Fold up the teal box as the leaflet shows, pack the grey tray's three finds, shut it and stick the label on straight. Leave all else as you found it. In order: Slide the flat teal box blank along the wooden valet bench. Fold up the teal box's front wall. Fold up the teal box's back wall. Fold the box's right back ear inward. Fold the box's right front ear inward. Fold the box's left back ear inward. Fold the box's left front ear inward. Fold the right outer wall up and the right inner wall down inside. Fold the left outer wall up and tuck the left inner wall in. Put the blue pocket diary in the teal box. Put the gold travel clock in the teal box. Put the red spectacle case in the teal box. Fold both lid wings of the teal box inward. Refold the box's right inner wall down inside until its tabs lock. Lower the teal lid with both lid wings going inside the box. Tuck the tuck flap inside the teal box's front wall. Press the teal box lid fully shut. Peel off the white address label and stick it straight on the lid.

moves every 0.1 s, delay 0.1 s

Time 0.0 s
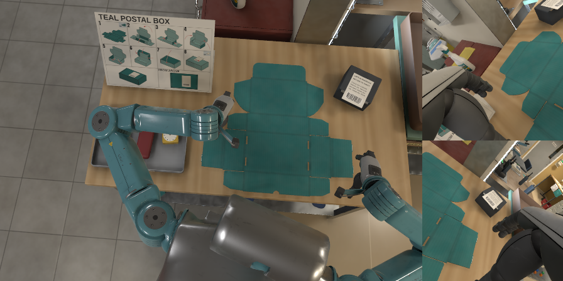C572 R603759307500600500536500593096t515488623i521606624m504606625e646751252 L508759351500600500463500407096t515512623i521394624m504394625e431736337

hold
R500497500 L500497500
R500490499e498491499 L500490499e504500499
R500481499e497484497 L500481499e506496497
R499475499501500500500e496478497 L499475499e506491496
R499474499e496478499 L499474499e506488497
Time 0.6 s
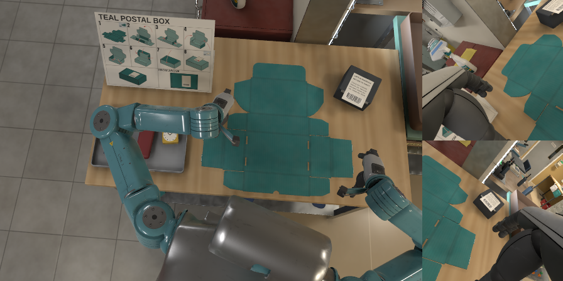C572 R603753307500600500536500593096t515488623i521606624m504606625e645747252 L508753350500600500463500407096t515512623i521394624m504394625e432735337

R500477501e496480499 L500477501e506488497
R501480501e496481498 L501480501e504488496
R500481500e496482497 L501481500e504488496
R500483500e496483496 L500482500e504490495
R500489501e497487494 L500489501e503494494
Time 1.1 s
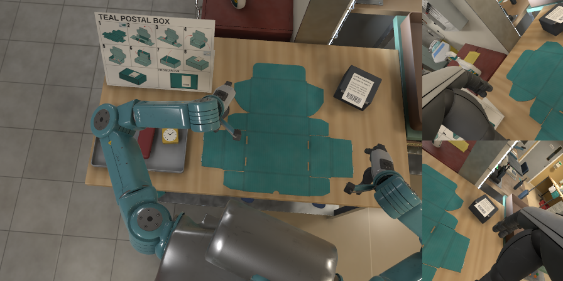C572 R603740307500600501536499593096t515488623i521606624m504606625e643735250 L508741350500600500463500407096t515512623i521394624m504394625e435728334

R500496501499500500500e498495497 Le503501496
hold
hold
hold
hold
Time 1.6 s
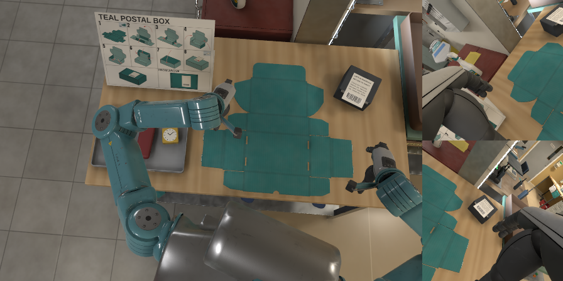C572 R603740307500600500536500593096t515488623i521606624m504606625e642733249 L508740351500600500463500407096t515512623i521394624m504394625e436728334

B498498501
B492489504
B484476508
B479468510
B479469510
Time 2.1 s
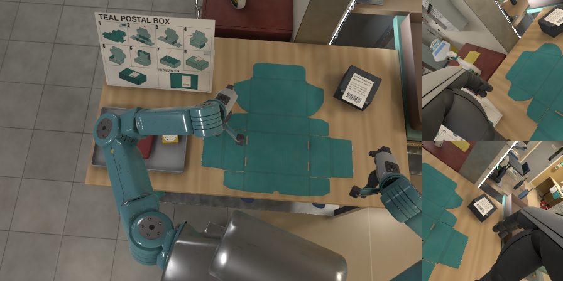C572 R607739300500600500535500594096t515488623i521606624m504606625e648733244 L511740342500600500465500406096t515512623i521394624m504394625e440728323

B485478507
hold
hold
hold
hold
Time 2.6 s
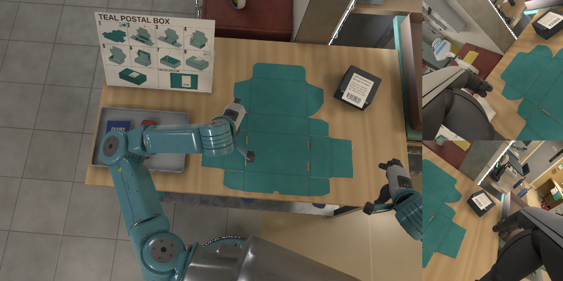C572 R610739296500600500533500594096t515488623i521606624m504606625e652733239 L514740337500600500466500406096t515512623i521394624m504394625e443728317

hold
hold
hold
R499514519503497500500t500504501i500497501m500496500e504498493 L499515510503499499500t500497501i500503501m500504500e487499494
R498528536507493499500t500509501i500491501m500491500e504502489 L499530520507498498500t500491501i500509501m500509500e479505488
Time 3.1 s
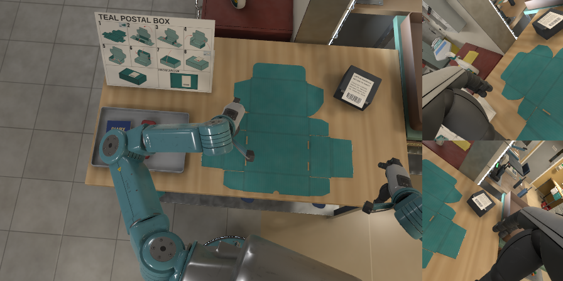C572 R610740297500600501533500594096t515488623i521606624m504606625e651733240 L514740337500600500466500406096t515512623i521394624m504394625e442728317

R498535544509492499500t500511501i500489501m500488500e498512493 L498538525509498497500t500489501i500511501m500512500
R498536546509491499500t500512500i500488500m500488500e494519497 L499539525509498497500t500488500i500512500m500512500
R498536546509491499500t500503500i500499500m500499500 L499539524509498497500t500496500i500501500m500501500
R498536545509492499500t500510501i500495501m500497500 L499538524509498498500t500491501i500505501m500503500e491521486
R498536545509492499500t500503500i500498500m500498500 L498537524509498498500t500497500i500502500m500502500e494521486
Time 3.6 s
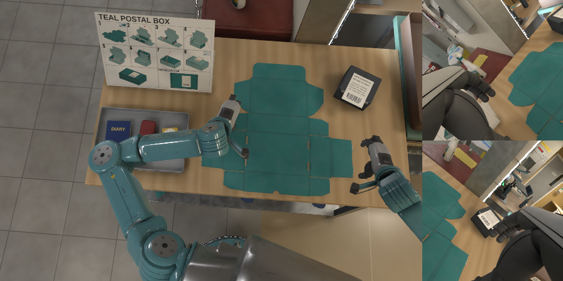C572 R609758320501599514519486597078t515501624i521594626m504594625e650739238 L514760350504599516471516406078t515499624i521406626m504406625e434734310

R498536546509491499500t500504500m500495500 L499538524509498497500t500496500m500505500e495519487
R498535546510491499500i500499499m500495500 L499538525509498497500i500501499m500505500
R498536545510492499500t500502500m500499500 L499538525509498497500t500498500m500501500
R499536545510492499500t500514499i500492500m500496499 L499538524509499497500t500486499i500508500m500504499
R498536545509492499500t499500500i500498500m500499500 L499538523509499497500t499500500i500502500m500501500
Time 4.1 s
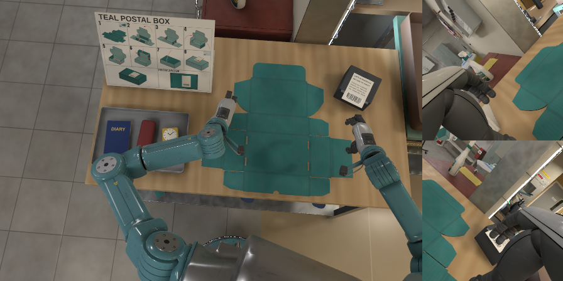C572 R608778347499595531502469595065t515509625i521588625m504589625e640750244 L513782365508594532475533409065t515492625i521412625m504411625e433746303

R498537544509492499500t500497500 L499539521508498498500t500503500
R498539542509492499500 L499541517506498498500
R499545531507494499500 L499540510t500503500e509516493
R500547518504497499500 L500536503502500499500e507513494
R500538508502499500500 L500526500
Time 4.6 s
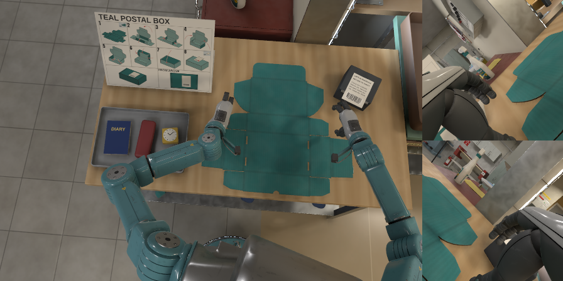C572 R607797364496591541491459591067t515506625i521587625m504588625e630753253 L513800373510591540478542412067t515494625i521412625m504412625e436754300

R500524503 L500516500
R500511501 L500506500
hold
Lt501502500
Lt501503500
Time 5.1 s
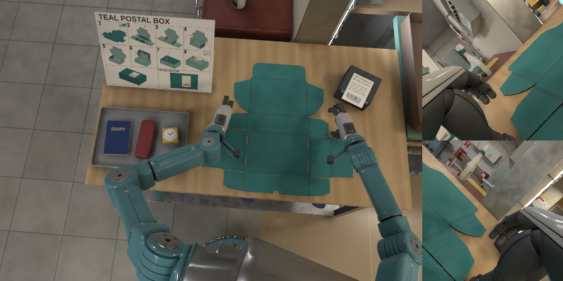C572 R607805366495591542491458590066t515507625i521587625m504588625e626756255 L513805372511591541478542412065t514492625i521412625m504412625e438757298

R500505499 L500504500
R500504493t500498500 L500503494t501504500
R500503485 L499501486
R500501475t501495500 L499500476t502507499
R500501469t501494500 L499500469
R500501467t501494499 L499500467t501507499
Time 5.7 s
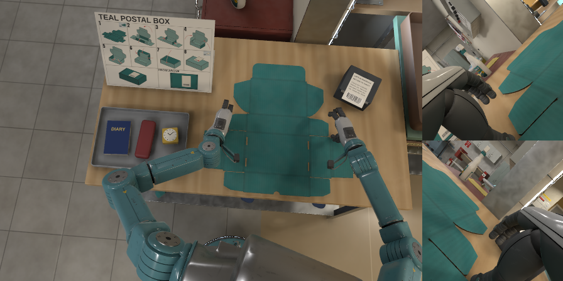C572 R607805360496591542491458590064t515509625i521587625m504588625e628759249 L513805367511591541478542412064t515492625i521412625m504412625e436758296

R500501466t501494499 L499501467e491501489
R500502466 L499501466e492501490
R500502466t500495500 L499501466t500504500
R499502467 L499501467
R499501469 L499501469
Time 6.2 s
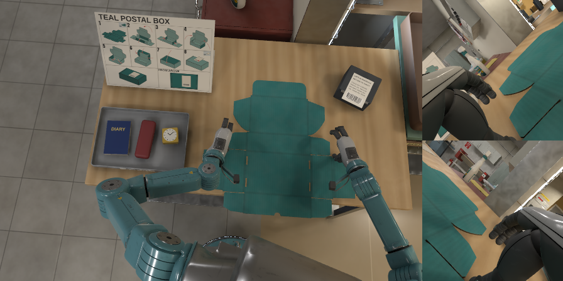C572 R606805343496591542491458590067t516506624i521587625m504588625e634764233 L512805350511590541478543412068t516495624i521412625m504412625e431759290

R500502474t500495500 L499502474t500503501
R500502479e507498482 L500502480t499503501
R500502488e505498490 L500502488
Rt500496500
hold
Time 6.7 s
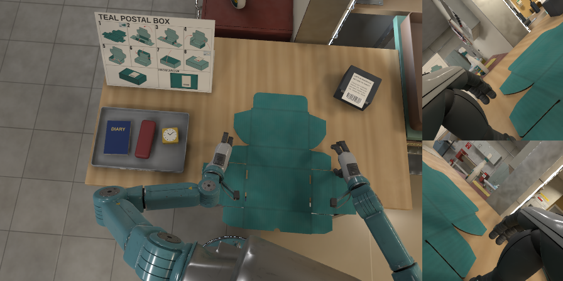C572 R606805331496591542491458590067t515506624i521587625m504588625e637764222 L512805338511590542478543412066t515493625i521412625m504412625e429761286

hold
R496484502498497499500 L504482496501502500500t500506499
R490468504495493498500 L510465490503504499500e497493507
R482469506492488496500t500501500 L520469478506509497500t500501499
R474486504489484495500t500503500 L528489465508513496500t500497500
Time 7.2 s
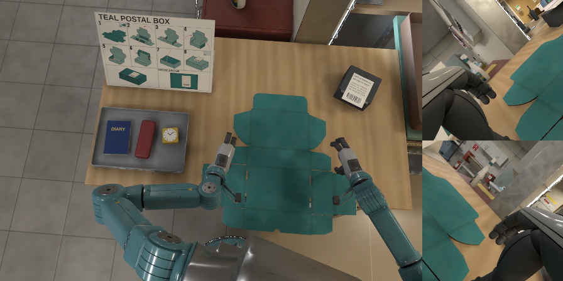C572 R603797332495593537484462591071t515502624i521588625m504588625e640760225 L515796336514589544475546415071t515498624i521412625m504412625e429759287

R471497503488482495500 L532502458509515495500
R470502502487481495500t500502500 L533505457510515494500
R470505503487481495500 L533507457510515494500e510515485
R470506503487482495500 L533508457510515495500e511514487
R470506502487482495500 L532508457510516495500t500499500e512514488
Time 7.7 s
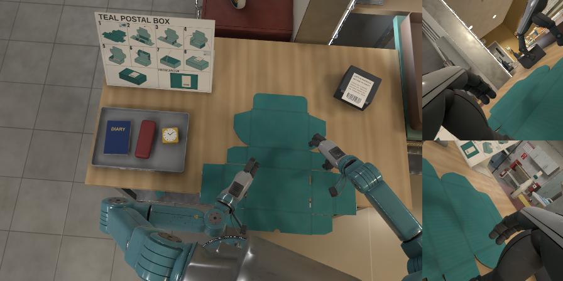C572 R588797333496599514452486586068t515505624i521588625m504588625e641749243 L533796314534578552459562433068t515495624i521412625m504412625e432766280

R471505502488483495500 L530507460509515495500e512514489
R481503501492489497500 L519504475505509497500e509508493
L507502491
L501501498500501500500
hold
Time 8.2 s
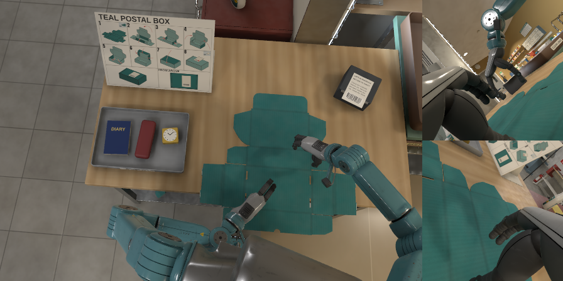C572 R578798333500600499435501576068t515505624i521588625m504588625e634745256 L543798300547571553453571447067t515494624i521412625m504412625e437772275

R500500501
hold
hold
L500499501
hold
L500500501
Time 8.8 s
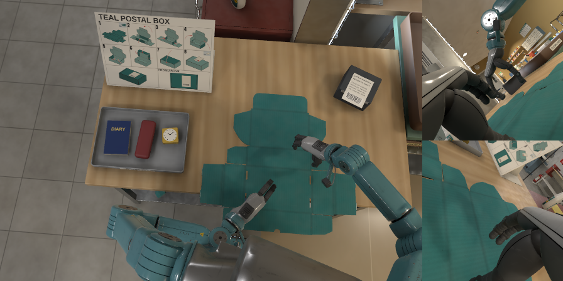C572 R578798334500600500435500576068t515505624i521588625m504588625e634746256 L543798301547571553453571447067t515494624i521412625m504412625e437772275

hold
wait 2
B498497504
B491489515
B482477529
B473465543
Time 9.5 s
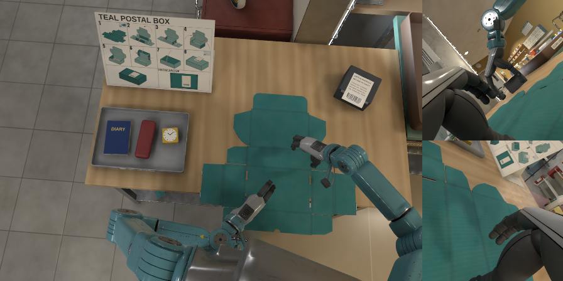C572 R577799332500600499433501574068t515505624i521588625m504588625e634746256 L542799299545571554454570446067t515494624i521412625m504412625e437771272

B468458552
B466455556
B468457553
B472463546
B479473535
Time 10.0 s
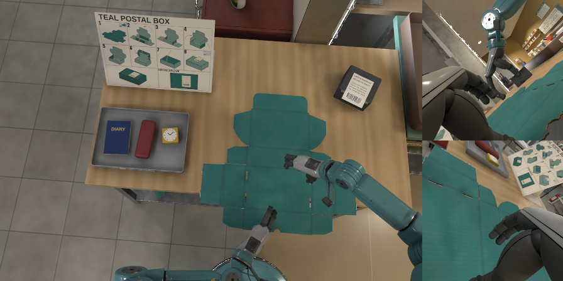C572 R571798317500600500420500560068t515505624i521588625m504588625e641746254 L544798277534571562465571438067t515494624i521412625m504412625e445771233

B488485520
L498501502
hold
hold
hold
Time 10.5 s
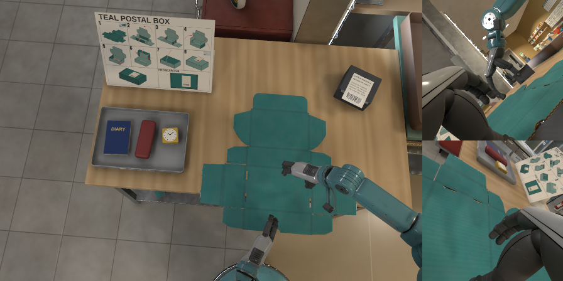C572 R570799313500600500417500556068t515505624i521588625m504588625e644746254 L544799272531571563469571436067t515494624i521412625m504412625e449771219

hold
hold
hold
R501512500 L501508499
R503524500 L501516498
R503526500 L501519500
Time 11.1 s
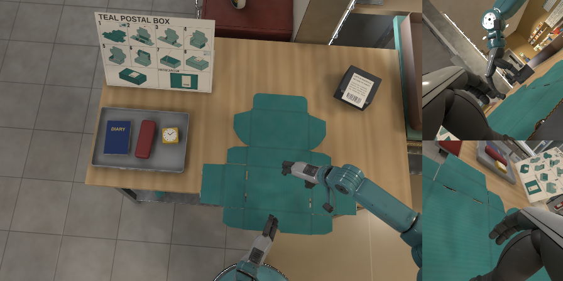C572 R570800313500600500417500556068t515505624i521588625m504588625e644746253 L544800272531571563469571436067t515494624i521412625m504412625e449772219

R502520500 L501518504
R500517500 L502516510
R500514500 L502511514
R501511499 L501499518
Rt500502500 L501486520499500500500
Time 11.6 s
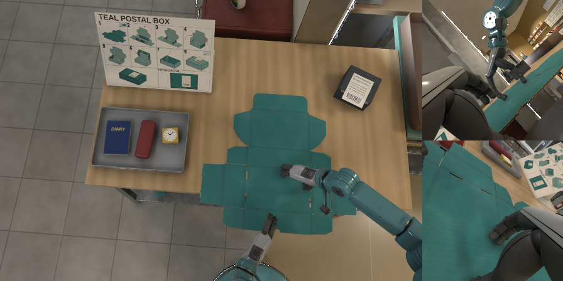C572 R570809313499600500417499556067t515504624i521587625m504586625e642750252 L545808276531571564469571437067t515494624i521412625m504412625e452773220

Rm500503501 L501477517498500500500e497495514
Rt500503500i500502500 L501472514498500501500e496494515
Rm500504501 L501471516t500495500e498493516
Rt499503500 L502472520499500501500t500492501
L503477525498500501500t500491501
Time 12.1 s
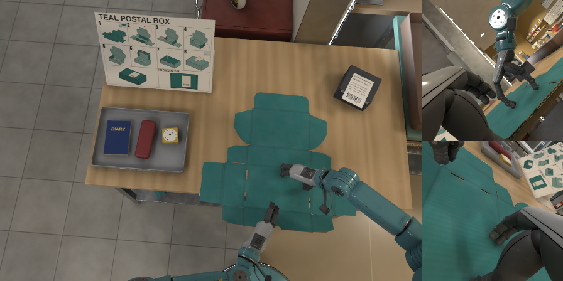C572 R570809314499600501417499556067t516505624i521587625m504586625e642750252 L546798282530573562468569435073t515500624i521412625m504412625e451771226

Rt498503501 L503483529498500501500t500490501
Rm500504502 L503489532498499501500t501488501
Rt498503501 L502496534498499501500t501488500
L503504534t501488500e507494519
R502512498t498503500i500499500 L503508531499500501500e507495516
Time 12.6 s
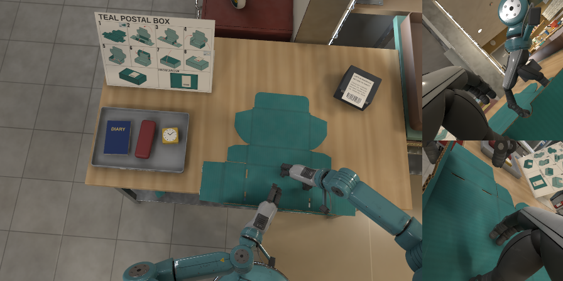C572 R570808314500600501417499556067t516505625i521588625m504587625e642750252 L547791297528576558467565432068t515496624i521412625m504412625e454767237

Rm501505501 L502506521t500491500e505498509
Rt497503500 L500502507500500500500e501500502
L498497486501500499500e495502492
Rt497503500 L497494468t499496500e491504484
L498503461497500502500t499499500e493505483
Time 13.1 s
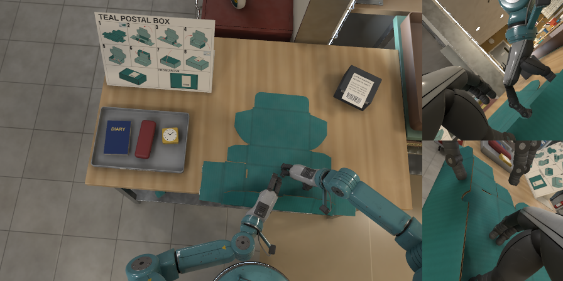C572 R570808314500600500418499557067t516506625i521588625m504587625e642750252 L547791299528576558467565431060t515487624i521412625m504412625e453767236

Rm501505501 L499513464492500504500t499502500e497505488
L500512478493500504500t499503500e499503493
Rm501505501 Lt500506500
Rt496503499
L500501501499500500500t501504500
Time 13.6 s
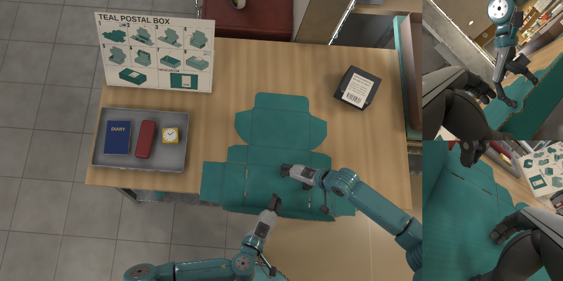C572 R570808314500600500418500557067t516506625i521588625m504587625e642750252 L547794287525582552464558427062t515490624i521412625m504412625e452769233

Rt496503500m501506502
hold
Rt495504500 Lt500501500
hold
L500501502
Rt495503500
L500501502
L500501502
hold
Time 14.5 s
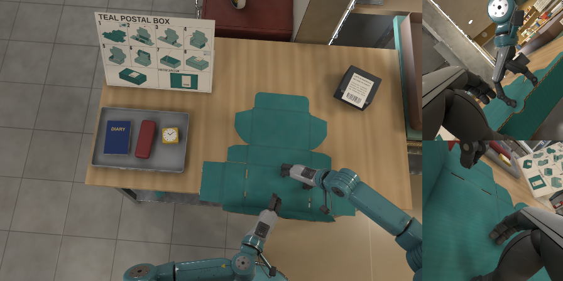C572 R570808314499600501418499557065t514507624i521588625m504587625e642750252 L547795287525582552464557426067t515494624i521412625m504412625e453768233

hold
R503490499498501501500t498501500m500507501 L500491502492501504500
R506471500496504503500t499500501 L500483502485503509500
R511462505494510507500t502498500m500501500 L502480502485508512500
R516471505490515510500t503498500m500496499 L503486502489512513500
R519484506489518513500m500495499 L503493504496516512500
